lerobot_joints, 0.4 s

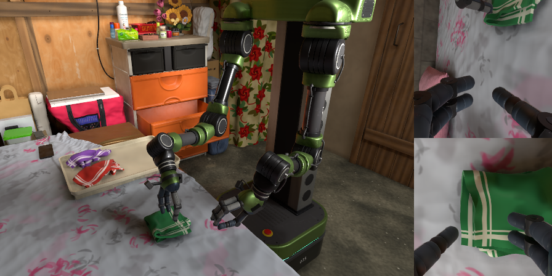R joints -21 24 78 45 -75 109, 606 83 549, 14 19 -97, -2 -98 -19, 56, tips 0 -37 146, 12 36 147, -12 36 146. L joints 19 -6 120 17 -101 -28, 532 267 601, 81 -29 -51, -53 2 -85, 21, tips 0 20 145, 12 -18 147, -12 -18 147. Torso joints 309. Base. Camera 947 809 1192, -51 -75 -41, -82 57 0
{"right_j1.pos": -21.3, "right_j2.pos": 23.8, "right_j3.pos": 77.7, "right_j4.pos": 44.7, "right_j5.pos": -75.0, "right_j6.pos": 108.6, "right_grip.pos": 45, "right_thumb_x.pos": 0.0, "right_thumb_y.pos": -37.1, "right_thumb_z.pos": 145.5, "right_index_x.pos": 11.5, "right_index_y.pos": 36.3, "right_index_z.pos": 146.7, "right_middle_x.pos": -11.5, "right_middle_y.pos": 36.2, "right_middle_z.pos": 146.3, "left_j1.pos": 19.4, "left_j2.pos": -6.2, "left_j3.pos": 119.9, "left_j4.pos": 17.1, "left_j5.pos": -101.4, "left_j6.pos": -27.6, "left_grip.pos": 16, "left_thumb_x.pos": 0.0, "left_thumb_y.pos": 19.6, "left_thumb_z.pos": 145.3, "left_index_x.pos": 11.5, "left_index_y.pos": -18.1, "left_index_z.pos": 146.5, "left_middle_x.pos": -11.5, "left_middle_y.pos": -18.4, "left_middle_z.pos": 146.5, "t1.pos": 308.8, "forward.pos": 0.0, "left.pos": 0.0, "turn_left.pos": 0.0}

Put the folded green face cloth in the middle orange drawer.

{"right_j1.pos": -15.4, "right_j2.pos": 22.9, "right_j3.pos": 84.4, "right_j4.pos": 50.8, "right_j5.pos": -83.3, "right_j6.pos": 110.4, "right_grip.pos": 44, "right_thumb_x.pos": 0.0, "right_thumb_y.pos": -37.1, "right_thumb_z.pos": 145.6, "right_index_x.pos": 11.5, "right_index_y.pos": 37.0, "right_index_z.pos": 146.8, "right_middle_x.pos": -11.5, "right_middle_y.pos": 35.8, "right_middle_z.pos": 146.3, "left_j1.pos": 19.4, "left_j2.pos": -6.2, "left_j3.pos": 119.9, "left_j4.pos": 17.1, "left_j5.pos": -101.5, "left_j6.pos": -27.6, "left_grip.pos": 16, "left_thumb_x.pos": 0.0, "left_thumb_y.pos": 19.7, "left_thumb_z.pos": 145.3, "left_index_x.pos": 11.5, "left_index_y.pos": -17.9, "left_index_z.pos": 146.6, "left_middle_x.pos": -11.5, "left_middle_y.pos": -19.1, "left_middle_z.pos": 146.2, "t1.pos": 308.8, "forward.pos": 0.0, "left.pos": -0.1, "turn_left.pos": 0.0}
